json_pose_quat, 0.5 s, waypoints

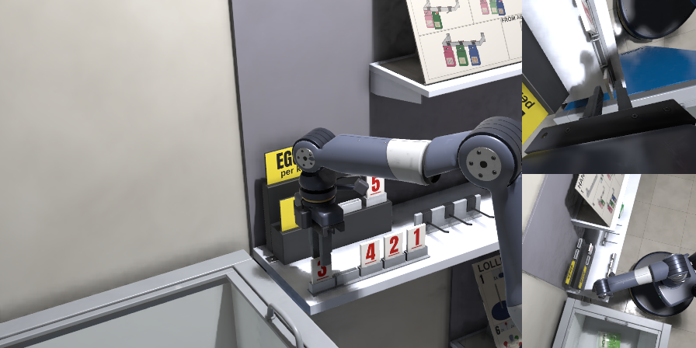R 516 -67 80, 0 0 -100, -79 61 0, 25. Base. Camera -35 1196 914, 42 -80 -43, -90 -44 -7
{"arm": {"position": [0.516, -0.067, 0.080], "rotation": [0.002, 0.440, -0.898, 0.001], "gripper": 0.025}, "base": [0.000, 0.000, 0.000]}

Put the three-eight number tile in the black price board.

{"arm": {"position": [0.516, -0.067, 0.065], "rotation": [0.002, 0.440, -0.898, 0.002]}}
